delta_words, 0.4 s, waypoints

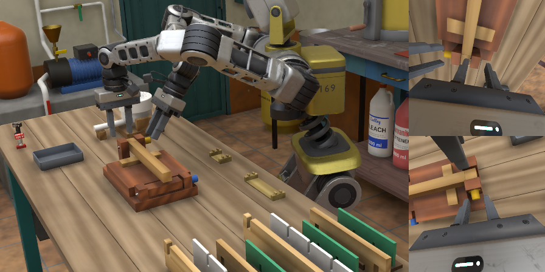R -184 633 1614, -50 83 -25, -45 0 89, 32. L -265 601 1564, -1 100 -1, -89 -1 -45, 37. Base. Camera 1572, -2 37 93, 100 6 0

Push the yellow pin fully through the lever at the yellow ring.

R right 36 up 57 away 47 open 28 L right 5 up 60 near 50 tipaway 0 open 23
